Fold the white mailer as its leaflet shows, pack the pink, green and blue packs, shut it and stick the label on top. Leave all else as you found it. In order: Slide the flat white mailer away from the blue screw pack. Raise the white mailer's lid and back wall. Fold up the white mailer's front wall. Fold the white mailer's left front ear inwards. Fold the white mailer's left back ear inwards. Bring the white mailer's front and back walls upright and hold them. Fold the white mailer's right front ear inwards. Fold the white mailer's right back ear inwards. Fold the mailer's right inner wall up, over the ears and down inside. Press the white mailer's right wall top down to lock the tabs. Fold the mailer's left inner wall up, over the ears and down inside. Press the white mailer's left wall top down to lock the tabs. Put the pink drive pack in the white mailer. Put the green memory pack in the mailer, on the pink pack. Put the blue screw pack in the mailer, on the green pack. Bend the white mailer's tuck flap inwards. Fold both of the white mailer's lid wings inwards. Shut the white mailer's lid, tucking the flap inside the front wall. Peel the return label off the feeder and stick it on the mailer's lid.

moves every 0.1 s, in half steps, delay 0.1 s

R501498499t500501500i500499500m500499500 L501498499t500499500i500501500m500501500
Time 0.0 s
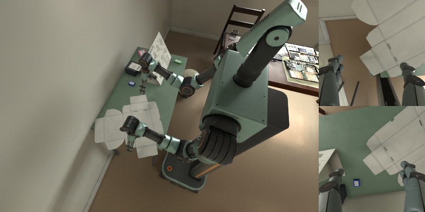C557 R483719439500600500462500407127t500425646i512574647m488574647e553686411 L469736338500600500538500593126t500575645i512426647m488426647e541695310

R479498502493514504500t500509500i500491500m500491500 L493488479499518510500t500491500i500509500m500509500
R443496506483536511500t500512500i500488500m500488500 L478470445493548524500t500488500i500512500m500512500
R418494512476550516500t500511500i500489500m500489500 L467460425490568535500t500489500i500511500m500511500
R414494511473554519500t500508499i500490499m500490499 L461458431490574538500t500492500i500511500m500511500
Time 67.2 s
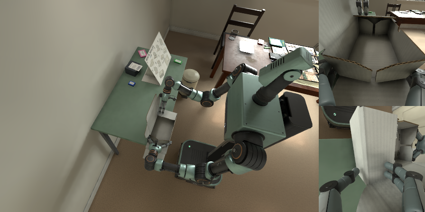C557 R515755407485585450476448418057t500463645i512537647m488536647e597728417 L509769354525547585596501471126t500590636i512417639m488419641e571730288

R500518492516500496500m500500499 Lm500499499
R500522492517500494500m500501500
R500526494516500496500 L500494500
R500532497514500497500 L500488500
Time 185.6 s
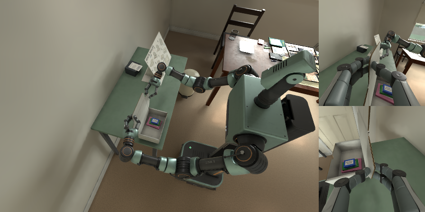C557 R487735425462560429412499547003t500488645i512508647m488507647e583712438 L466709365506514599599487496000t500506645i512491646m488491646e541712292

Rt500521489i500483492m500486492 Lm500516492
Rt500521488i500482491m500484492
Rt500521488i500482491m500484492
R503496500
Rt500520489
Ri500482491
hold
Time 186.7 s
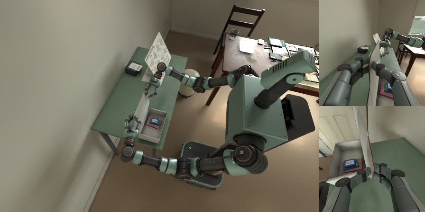C557 R487735425462560429412499547000t500491645i512505646m488506646e583712437 L468709364506514599600507493000t500506645i512491646m488492646e542713292

L525506491503510568500
L524510493503510568500i500521491m500514493
L524516493503510568500
L523522494502510566500
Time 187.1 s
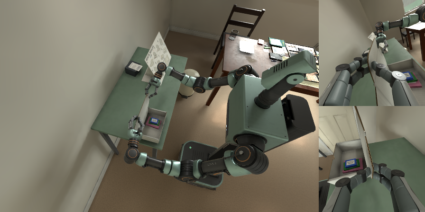C557 R487734425462560429412499547000t500491645i512505646m488506646e583712437 L474710363506513599583554488000t500506645i512488647m488494645e547716289

L520526494501508568500i500523489m500512493
L517530494502508569500
L513532496501508568500
L510532496501508568500
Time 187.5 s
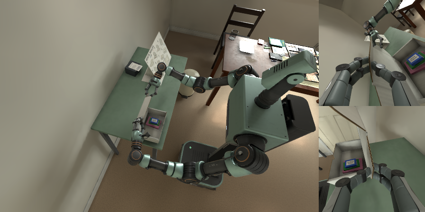C557 R487734425462560429412499547000t500491645i512505646m488506646e583712437 L478714362506512599546588486000t500505645i512489646m488492646e551719288

L508530497501510568500i500521491m500515493
L504530499502510569500
L501530499503508568500
L497530500502508566500
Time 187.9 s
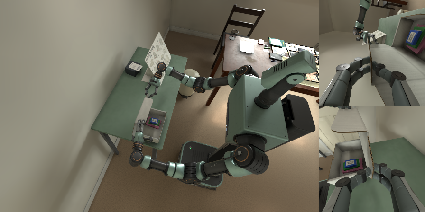C557 R487734425462560429412499547000t500491645i512505646m488506646e583712437 L479720361506513599497599487000t500505645i512490646m488492646e553721287

L496530501502508566500
L493528501502508566500
L496514501500504531500
L504492499497496469500
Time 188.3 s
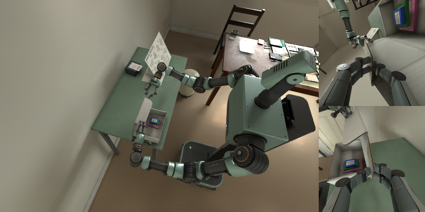C557 R487735425462560429412499547000t500491645i512505646m488506646e583712437 L478725362506513599452587491000t500506645i512491646m488492645e553721288

L508476497494490424500
L507468499492486408500
L501464499492486405500i500518492
L497462500494486404500
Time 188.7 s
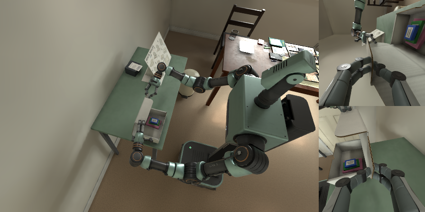C557 R487735425462560429412499547000t500491645i512505646m488506646e583712438 L479720361506514599502599486000t500506645i512492646m488492646e553721287

L494470500497490426500
L497484500500494463500
hold
hold
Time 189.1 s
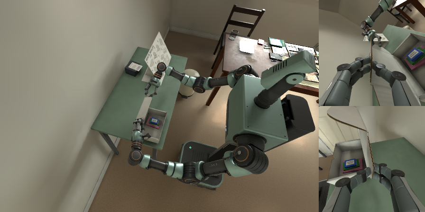C557 R487735425462560429412499547000t500491645i512505646m488506646e583712438 L477715362506513599544589485000t500506645i512492646m488492646e551720288

Lt500484491i500513494m500512494
Lt500494497i500505498m500504498
Ri500482490m500485492 Lt500501500i500499500m500499500
Lt500502500i500498500m500498500
Lt500503500i500497500m500497500
Lt500504500i500496500m500496500
Lt500514500i500487500m500488500
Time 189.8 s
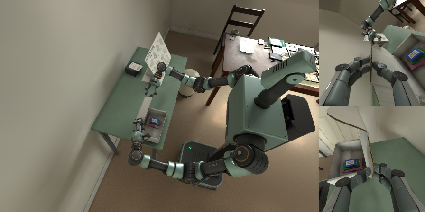C557 R487735425462560429412499547000t500491645i512505646m488506646e583712438 L478715362506513599544589485004t500509646i512488646m488489646e552720287

Lt500516500i500486500m500487500
Li500489500m500490500
Li500496500
hold
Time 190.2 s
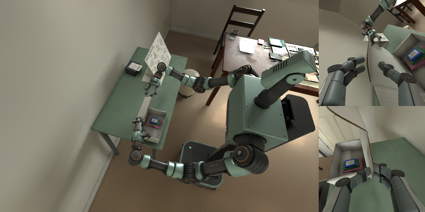C557 R487735425462560429412499547000t500491645i512505646m488506646e583712438 L477715362506513599544589485032t500525646i512475646m488477646e552720287

hold
L501498496
L501494473
L498492445497498497500
L491494424490492482500
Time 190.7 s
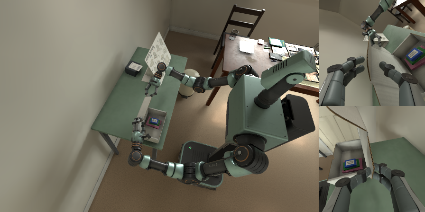C557 R487735425462560429412499547000t500491645i512505646m488506646e583712438 L477715360506513599544589485033t500526646i512475646m488476646e552720286

L481500417481484462500
L475506425473476445500
L473512442470472437500
L471516455467470434500
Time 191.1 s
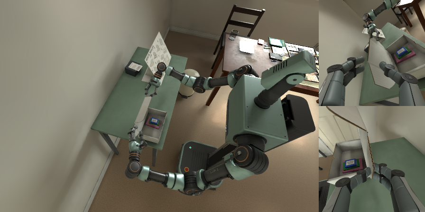C557 R487734425462560429412499547000t500491645i512505646m488506646e583712438 L473716343500526597566573481033t500526646i512475646m488476646e551717274

L471520463466470432500
L476532485466470432500
L482544507468472435500
L492554537477478452500
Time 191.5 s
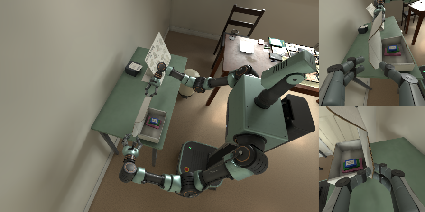C557 R487735425462560430412499547000t500491645i512505646m488506646e583712438 L467721335498550587595527486033t500526646i512475646m488475646e544712274

L499554555486486472500
L505542552493494487500
L505524535
L503512517
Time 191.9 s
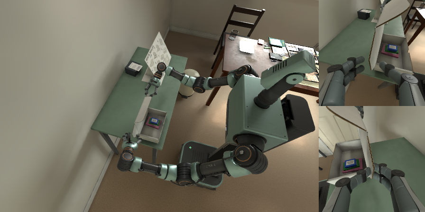C557 R487735425462560429412499547000t500491645i512505646m488506646e583712438 L466733345503560580600501496033t500526646i512475646m488475646e542712285

hold
hold
hold
L503498500t500495500i500505500m500504500
hold
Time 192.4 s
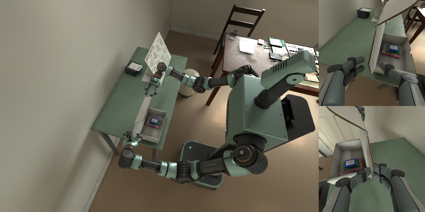C557 R487735425462560429412499547000t500491645i512505646m488506646e583712438 L466735347503560580600501496033t500526646i512475646m488475646e542712287

Lt500495500m500504500
Ri500481489m500486493 Lt500495500i500505500m500504500
Lt500495500m500504500
Lt500495500i500505500m500504500
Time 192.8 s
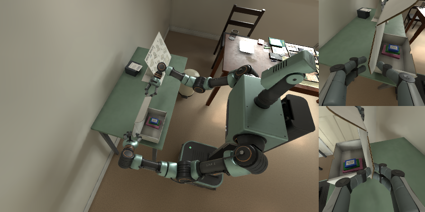C557 R487735425462560429412499547000t500491645i512505646m488506646e583712438 L466735347503560580600501496023t500520646i512481646m488480646e542712287

Lt500495500i500505500m500504500
Lt500495500i500505500m500504500
Lt500495500i500505500m500504500
Lt500495500i500505500m500504500
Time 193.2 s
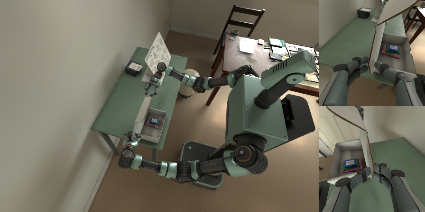C557 R487735425462560429412499547000t500491645i512505646m488506646e583712438 L466735347503560580600501496012t500514646i512486646m488484646e542712287

Lt500495500i500505500m500504500
Lt500495500i500505500m500504500
Lt500498500i500505500m500504500
Lt500500499i500500499m500504501
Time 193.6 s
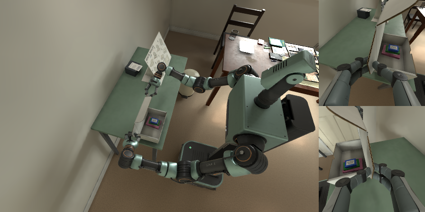C557 R487735425462560429412499547000t500491645i512505646m488506646e583712438 L466735347503560580600501496002t500509646i512491647m488489646e542712287

Lt500495498i500504498m500502499
Lt500485493i500510495m500508496
Lt500478488i500516492m500514492
Lt500477487i500518491m500516492
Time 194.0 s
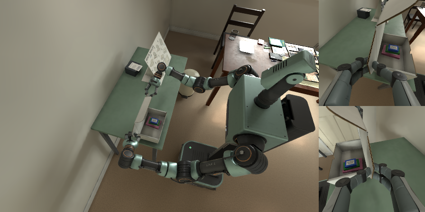C557 R487735425462560429412499547000t500491645i512505646m488506646e583712438 L466735347503560580600501496000t500506645i512492646m488491646e542712287

hold
Li500518491
Lt500479488m500516492
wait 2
R508496497499512496500 L508496497499488496500
R514496494496522493500 L514496497500478492500
R518496493494528492500 L518496498500472489500
R518494490493532490500 L520494500501468487500
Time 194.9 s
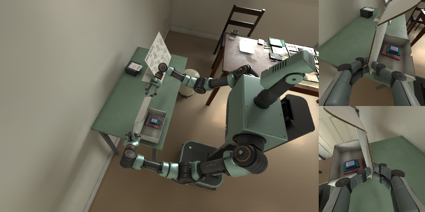C557 R488734425458560432416502554000t500491645i512505646m488506646e586715437 L467735347499560580600498503000t500506645i512492646m488491646e545715286

R518494484491534489500 L523494503503466486500
R520496480490532490500 L527496507504466487500
R521494476489534492500 L531494511504464487500m500518491
R521492470490536493500 L534492514506464489500
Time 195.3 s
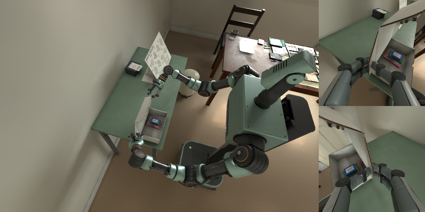C557 R492734423447560440432512572000t500492644i512505646m488507646e596721435 L470734347485560578595488527000t500505645i512493646m488490646e554721283

R520492466489536494500 L533492518507464487500
R517494466487536493500 L533494521507466487500
R512496467487534493500 L528496522507466490500
R510498467489532494500 L526498522507468490500m500515494
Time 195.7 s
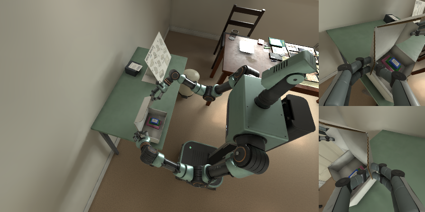C557 R495733418436560452454521586000t500491645i512505646m488506645e605727428 L476733349470560574583479551000t500506645i512492646m488491645e565727285

R508498469489532497500 L524498524507468490500
R505496469489530497500 L520496525508470491500
R501496470489528497500m500487495 L517496525508472491500
R498496473489528497500 L514498525508474491500
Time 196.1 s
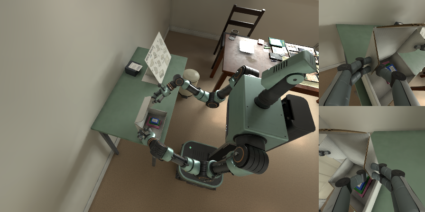C557 R497733412428559464477529593000t500490645i512505645m488506645e609731415 L480733353456559568567471568000t500507646i512492646m488492645e576731293

R497498475489524497500 L510498524507476493500
R497498477490518499500 L510498521508482494500
R506502480494508506500 L514502514509492503500
R517510483500500517500t500524486i500481490m500487495 L524510507510500513500
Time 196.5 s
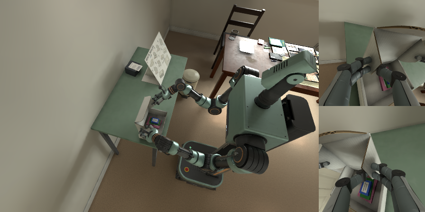C557 R496733409423559475496535594000t500489646i512505645m488506645e610732402 L482733356447559561552465578000t500508646i512492646m488491645e583732304

R538526479505496538500 L544526501514504534500
R554540474507496552500 L561540495520504551500t500476486i500518492
R551544477507496549500 L557544494519504547500
R535540484507496538500 L538542495513504535500
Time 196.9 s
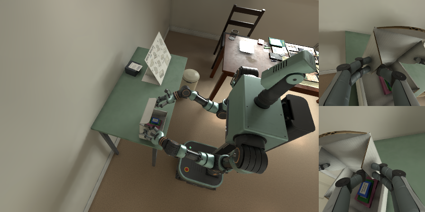C557 R503737406411540479489527596000t500489646i512506645m488507646e629733394 L489736355434540564558473577000t500508646i512491646m488490645e603733301

R521540490509492531500 L521542498507508530500
R516540493513490527500 L517544497503510528500
R514542497514488525500 L514546497502512527500
R511540497514488523500 L511544497500512525500
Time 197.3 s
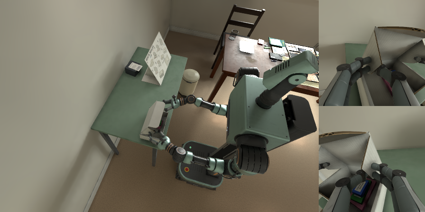C557 R510743405404518480482515597000t500489646i512506645m488507646e642732394 L495742353428518567565485574000t500507646i512491646m488490645e614732295

R507538499514490520500 L507540499499510524500
R504536499511492517500i500481491 L504540499499508521500
R500522497507494510500 L500526500
L500516500499504501500
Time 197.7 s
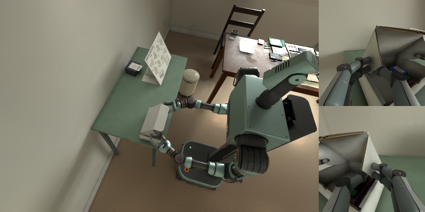C557 R512749406403504477477502597000t500490646i512506645m488506646e644732398 L497748351428503570570499572000t500507646i512491646m488491646e614732290

L500512503
hold
Rt500518490i500486494m500490496
R497502497t500506497i500495498m500497498
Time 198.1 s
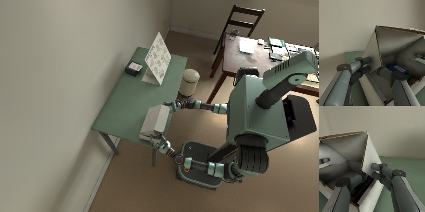C557 R513749406403502476476500597000t500490646i512505645m488506646e644732399 L497749351428502570570500572000t500507646i512491646m488491646e614732290

R497500497t500499500i500501500m500501500
R496500496t500498500i500502500m500502500
R500500497t500497499i500504500m500503500
R520500503t500496499i500505500m500504500
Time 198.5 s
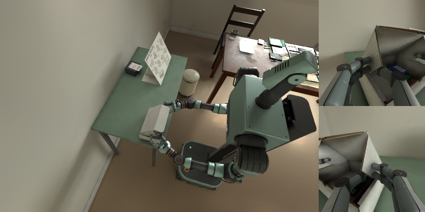C557 R512749405403503475475500597004t500487646i512507645m488508646e644732399 L497749351428502570570500572000t500507646i512491646m488491646e614732290

R543498511t500489499i500515501m500515500
R569486521508494497500t500481500i500522502m500522501 L501510501t500476485i500517493
R586472526517486494500t500482499
R578454523527474490500t500491498
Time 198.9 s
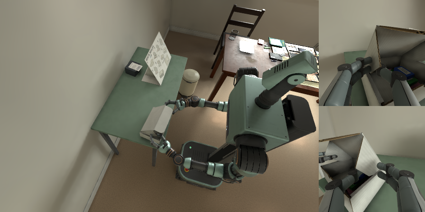C557 R523748408404506472472497596043t500464647i512523646m488524647e653730403 L497749352429502571571499571000t500508646i512494645m488493645e614732290

R562440519534466486500t500499498m500504500 Li500515494m500512494
R543436511539462483500t500503500
R525436503542462483500t500505500
R503438491541462484500t500505501
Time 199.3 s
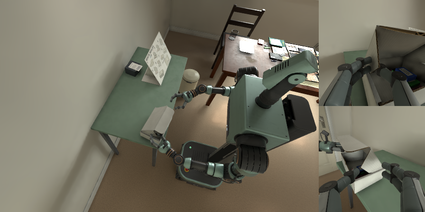C557 R536736411415526454448478582050t500464645i512530646m488531647e665720432 L497749352429502571571499571000t500507646i512493646m488492645e613732290

R483444483538464484500
R469450478538466484500
R460458475534470486500
R456460471532472487500
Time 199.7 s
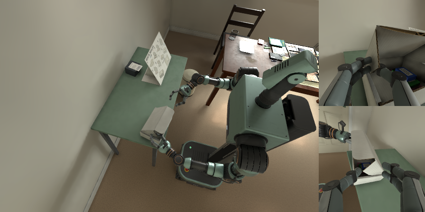C557 R532725408433549445427465558046t500468646i512531646m488531647e650719446 L497749352429502571571499571000t500507646i512493646m488492645e613732290

R456464471532472487500
R454474466530474487500
R449488461528474486500
R452506458523478489500
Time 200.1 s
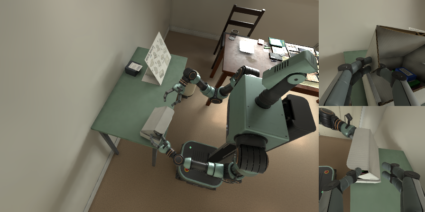C557 R523719402448567446414461534046t500468646i512531646m488531647e617731426 L497749352429502571571499571000t500507646i512493646m488492645e614732290

R464524462513488493500
R477538475
R484542490500500494500
R486542503499500490500 Lt500475484i500514494
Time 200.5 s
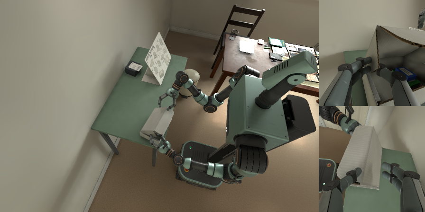C557 R515725395456573448410463524047t500467646i512531646m488531647e601729406 L497750351429503571571499571000t500507646i512493646m488492645e614732290

R483538506497502489500
R479534507497502486500
R479532507497502486500
R477528509496502487500t500501500
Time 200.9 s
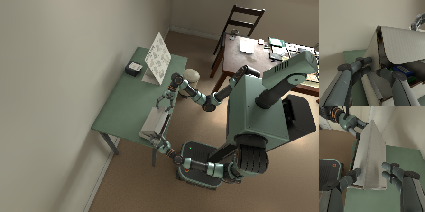C557 R512731395464576446407474524047t500467646i512531646m488531647e598728407 L497750352429503571571499571000t500507646i512493646m488492646e613732290

R476524507496502487500
R477516509499502490500t500503500
R489508506
R497504503500502500500t500505500
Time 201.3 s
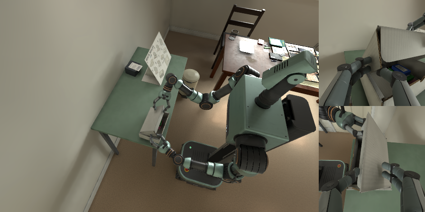C557 R508735397471578444405483525049t500465646i512531646m488531647e593726410 L497750352429503570570499571000t500508646i512492646m488492646e613732290

Rt500506499
Rt500506499
Rt500506499 Lt500484491i500509497m500509496
Rt500506499 Lt500497499i500502500m500502500
Lt500501500i500499500m500499500
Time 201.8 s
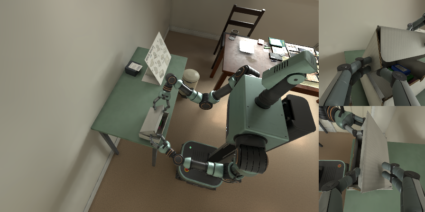C557 R508735397471578444405483525048t500466645i512531646m488531647e593726410 L497750352429503570570500571000t500508646i512492646m488492646e614732290

Lt500502500i500497500m500497500
Rt500504500 Lt500502499i500496500m500497499
Lt500507499i500494500m500494500
Rt500501500 Lt500515498i500486500m500487500
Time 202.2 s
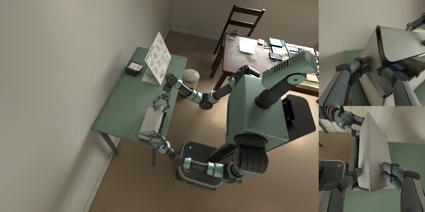C557 R508735397471578444405483525044t500470645i512531646m488531647e593726410 L497750352429503571571500571005t500511646i512489646m488489646e614732290

Lt500512500i500490501m500490501
Rt500500501 Lt500507500
Rt500500501 Li500498500
Rt500499501 L507498493
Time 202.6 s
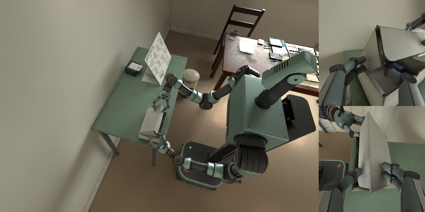C557 R508735397471578444405483525044t500470645i512531646m488531647e593726410 L497751352430503571571500570029t500524646i512478647m488478646e613732290

L524498479
L539494457
L548488435
L542480420
